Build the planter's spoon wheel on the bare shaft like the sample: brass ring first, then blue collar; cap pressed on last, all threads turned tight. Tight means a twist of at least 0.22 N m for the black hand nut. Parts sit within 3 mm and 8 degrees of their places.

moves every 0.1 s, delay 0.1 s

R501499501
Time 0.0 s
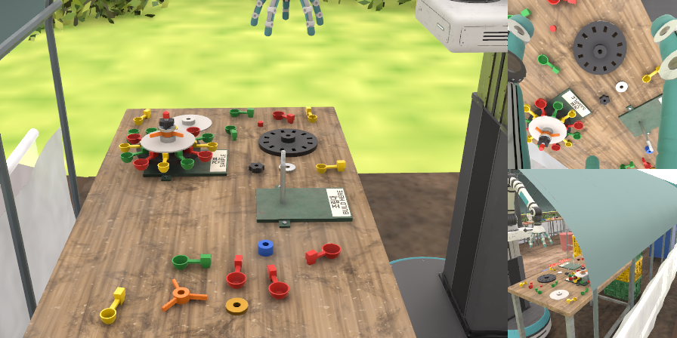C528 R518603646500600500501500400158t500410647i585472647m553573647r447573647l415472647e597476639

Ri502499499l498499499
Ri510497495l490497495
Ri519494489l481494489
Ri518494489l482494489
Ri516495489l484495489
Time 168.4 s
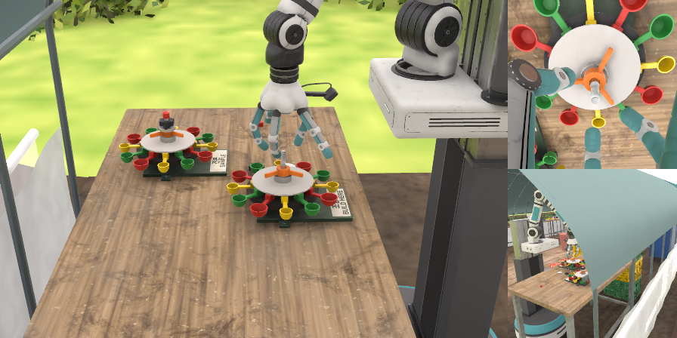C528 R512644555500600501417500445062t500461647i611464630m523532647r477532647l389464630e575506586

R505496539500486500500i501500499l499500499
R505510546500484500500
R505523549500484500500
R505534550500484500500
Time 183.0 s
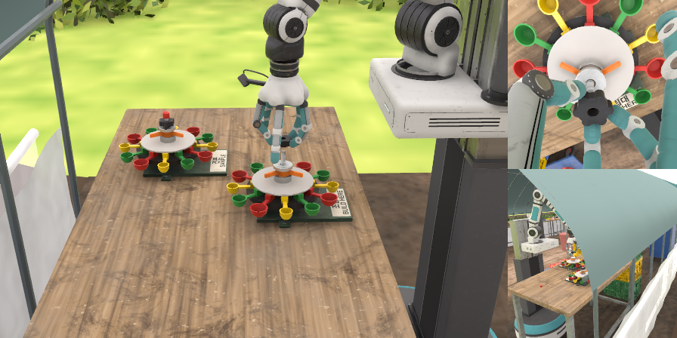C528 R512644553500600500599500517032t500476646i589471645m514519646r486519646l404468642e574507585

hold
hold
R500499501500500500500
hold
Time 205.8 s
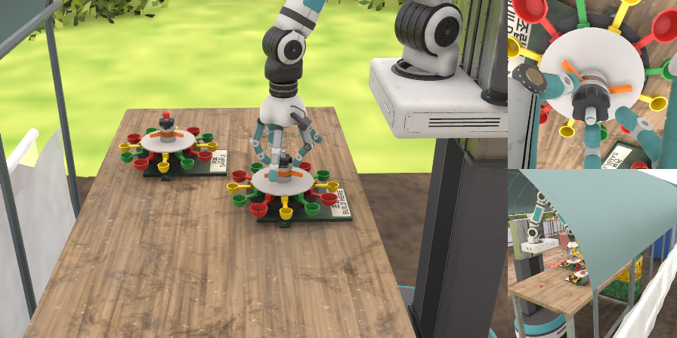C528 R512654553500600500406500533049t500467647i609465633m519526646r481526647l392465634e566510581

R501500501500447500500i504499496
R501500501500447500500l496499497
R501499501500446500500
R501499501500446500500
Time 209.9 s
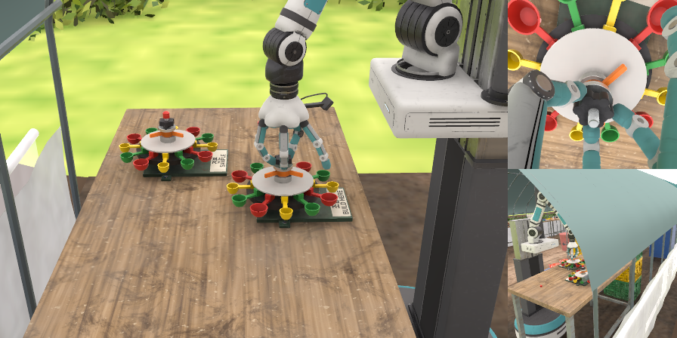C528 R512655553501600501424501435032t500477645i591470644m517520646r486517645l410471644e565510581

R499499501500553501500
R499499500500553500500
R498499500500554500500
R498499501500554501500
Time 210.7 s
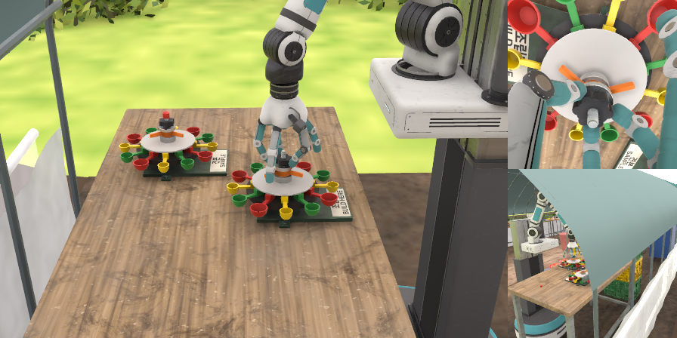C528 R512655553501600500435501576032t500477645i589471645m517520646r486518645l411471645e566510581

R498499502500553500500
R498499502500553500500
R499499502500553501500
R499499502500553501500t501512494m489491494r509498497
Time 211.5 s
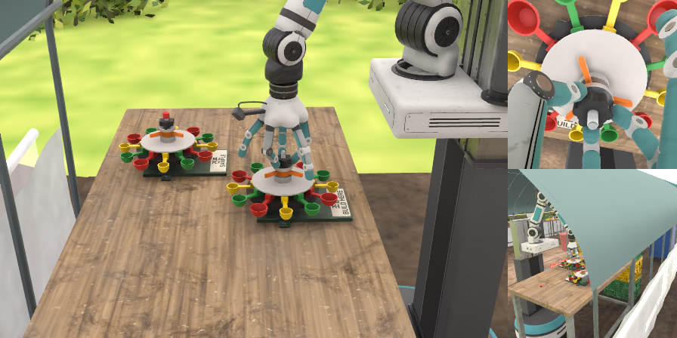C528 R512655553500600499571500570032t500478645i589471645m516521646r485519646l411471645e566510581

Rm489489493
hold
Rt501510495m490489493r508496497
Rt500505498m495495497r505499499
R501498502t500499500m500500501r501500500
Rm500501500r500501500
Rr500501500
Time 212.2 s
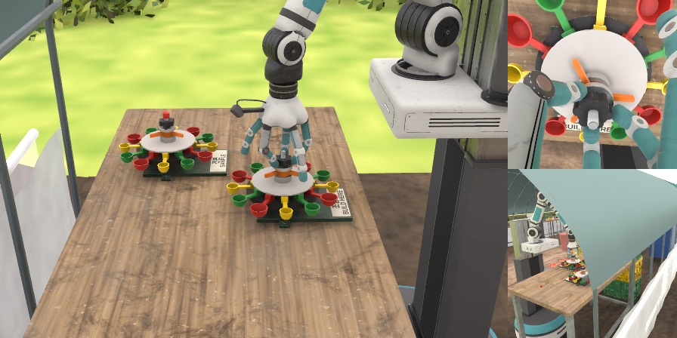C528 R512655553500600499574500567035t500476646i589471645m517522647r484519646l411471645e566510581

R500499502500486500500t500500499m500501499r500501499
R501499502500466500500t500498500i502500499r499502500l498499499
R501499502500452501500t500495500m503503500r498505500
R500499501500447501500t500496500m502503500r500505499
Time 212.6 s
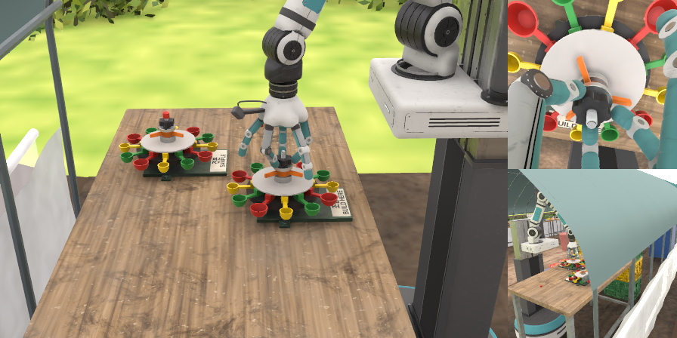C528 R512655553500600500549500587038t500475645i590471644m517523646r482521646l410471644e566510581

R500499501500446500500m501502500
R501500501500446500500t500498500i509497495r500502500l490497495
R501500501500447500500t500497501i512496493l488496493
R501499501500447500500i516494489l487496492
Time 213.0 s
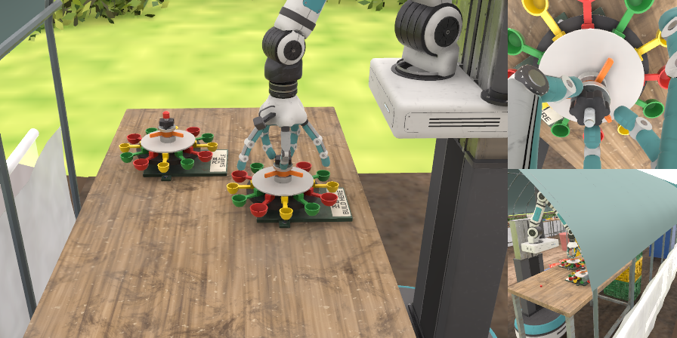C528 R512655553500600500472500596045t500471645i595469642m519525646r482525646l404469642e566510581

R501499501500447500500t500498501i513495491m500501500l488496491
R501499501500447500500i510497492l490497492
R501499501500447500500l493498494
R501499501500446500500i502500498
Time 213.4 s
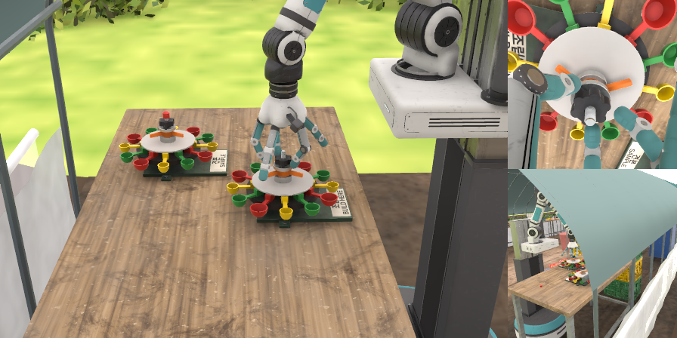C528 R512655553500600500413500549047t500468646i611464631m519526646r481526646l390464632e566510581

R501499501500446500500i504499496l498499498
R501499501500447500500i504498496
R500499501500447500500
R500499501500447500500i504499496
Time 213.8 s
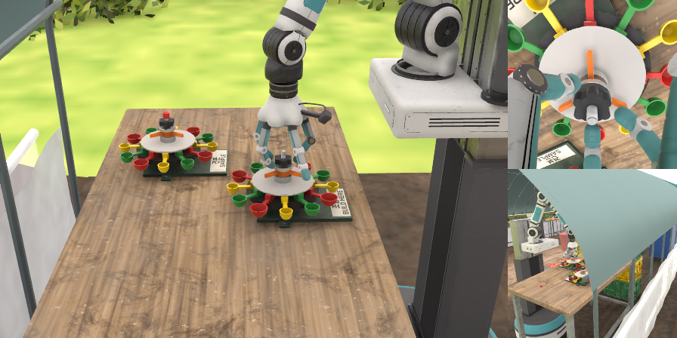C528 R512654553500600500404500473047t500468646i610464632m519526646r481526646l388463629e566510581

R501500501500447500500
R501500501500447500500
R501499501500447500500i502499498
R501499500500447500500
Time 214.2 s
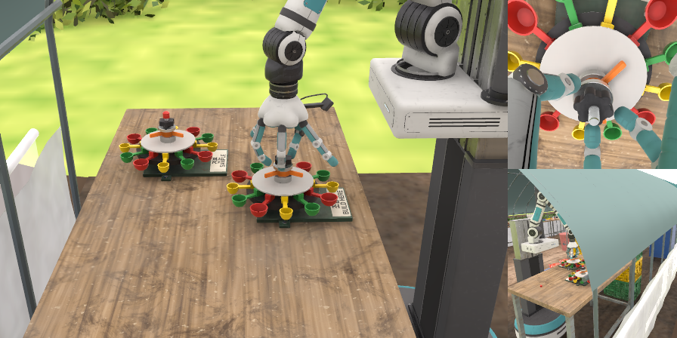C528 R512655553500600500451500413047t500468646i611464631m519526646r481526646l388463629e566510581

R501499501500446500500i503499497
R501499501500446500500
R501499501500447500500
R501499501500447500500
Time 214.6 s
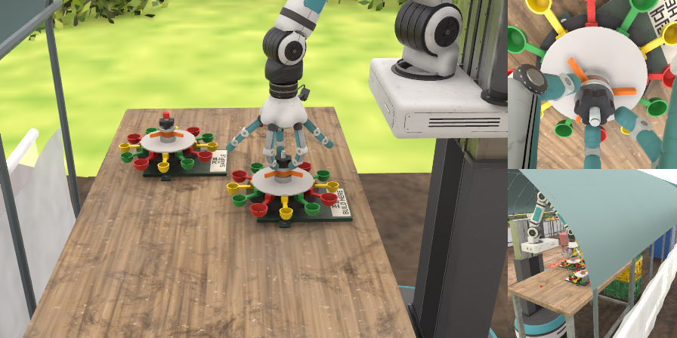C528 R512655553500600500527500404047t500468646i611464631m519526646r481526646l388463629e566510581

R501499501500447500500
R501499501500447500500
R501499501500447500500
R501499501500447500500
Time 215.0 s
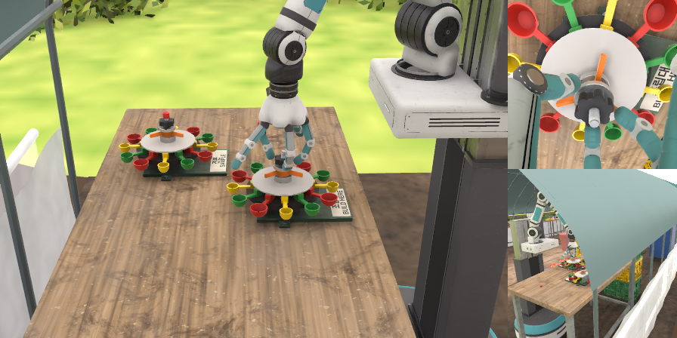C528 R512655553500600500587500450047t500468646i611464631m519526646r481526646l388463629e566510581

R500499501499446500500
R500499501499453500500
R501500501500473501500
R501500501500491501500
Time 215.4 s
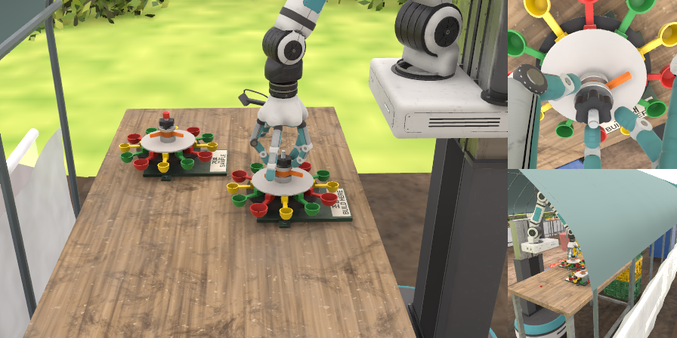C528 R512654553500600500598500518047t500468646i611464631m519526646r481526646l388463629e566510581

R501499501
hold
hold
R501500501i502499498
Rt500504500m498497500r502497500
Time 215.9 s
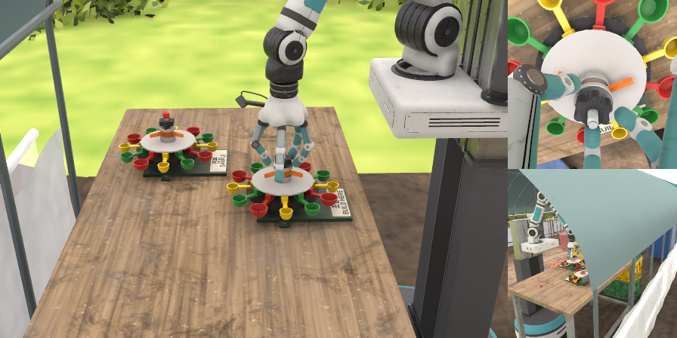C528 R512655553499600500598501521047t500468646i611464631m519526646r481526646l388463629e566510581

R501500501t500507500m496494500r504495500
R501500501500503500500t500510500m494492500r506492500
R501499501500522500500t500503500m499498500r501498500
R500499501500542500500t500504497i499500501m498498498r503496497l502501502
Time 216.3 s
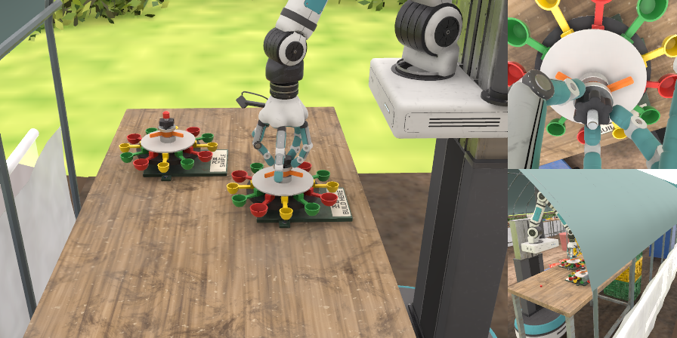C528 R512655553500600500600500509035t500476647i613463629m515520647r485523647l388463629e566510581

R500500501500551500500t500512492i496501503m493492494r507489493l505502504
R500500501500553500500t500520487i493502506m488484489r512482488l506502505
R500499500500553500500i494502505r511481489l506502505
R499498500500553501500t500518490i494502505m487485490r512480489l506502505
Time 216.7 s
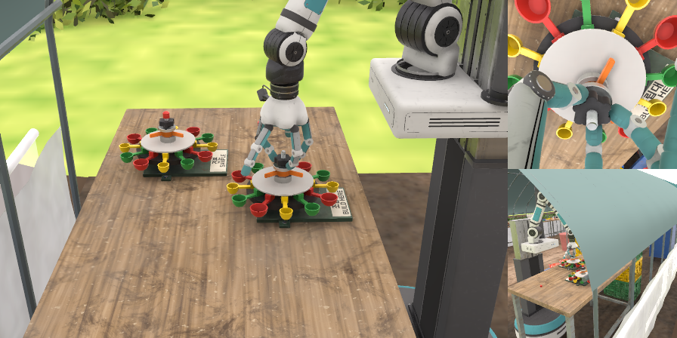C528 R512655553500600500578500438030t500480643i607465634m515518644r486523645l393465634e565510581

R499498500500554501500i494502505m486487491l506502505
R499498500500554501500i494502505r511480489l506502504
R498498500499553500500t500518489i494502504m485488490l506502504
R498498501499553500500i497501502l507502504
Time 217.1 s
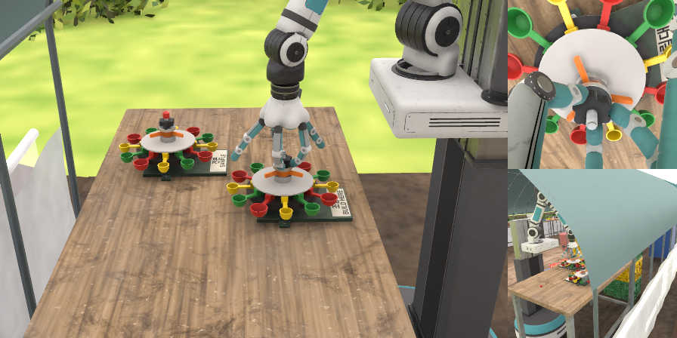C528 R512655553500600501511500401030t500480644i600467640m516517645r487522646l400468639e566510581

R498498501500554500500l507502504
R498498501500554501500i498501501r511480488l507502504
R498498501500553501500l506502503
R498498501500553500500
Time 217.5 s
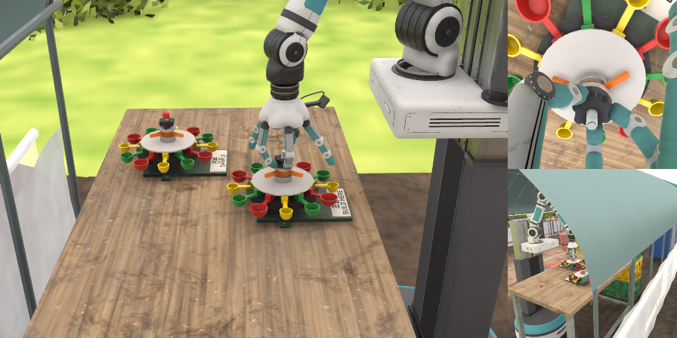C528 R512655553500600501438501422030t500480644i597468641m516517645r487522646l408470644e566510580

R498499501500553500500i497501502m484489490l503501501
R498499502500554501500
R498498502500554501500
R499498502500554500500m482490490r509480489
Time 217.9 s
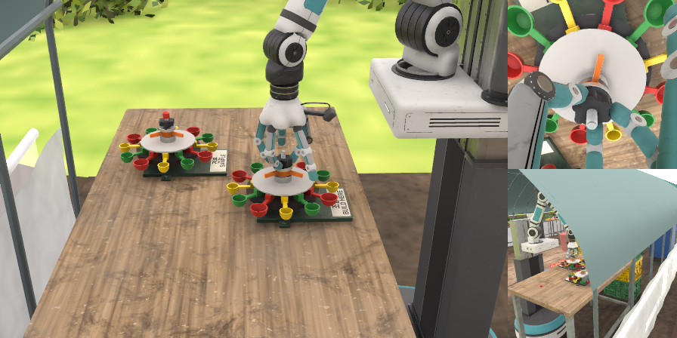C528 R512655553501600501401501488030t500480644i595469643m516517645r487522645l411471645e565510580

R499499502499554500500
R499499502500554501500
R499498502500554501500
R499499501500554500500m479492489r507480489
